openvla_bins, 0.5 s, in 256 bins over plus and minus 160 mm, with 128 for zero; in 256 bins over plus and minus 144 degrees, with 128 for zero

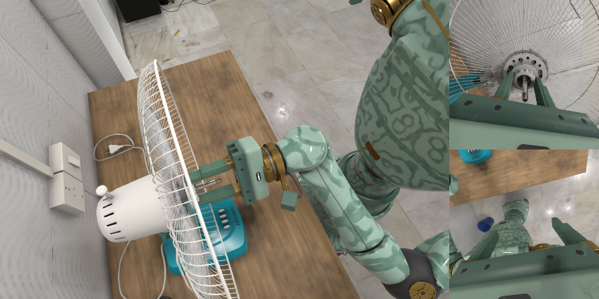R 201 -306 453, 7 46 89, -33 -83 45, 110. L -49 69 443, -94 33 -9, -23 -81 -53, 42. Camera 782, -7 -46 -89

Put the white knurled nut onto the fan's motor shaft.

128 128 128 128 128 128 255 125 128 127 112 133 126 84
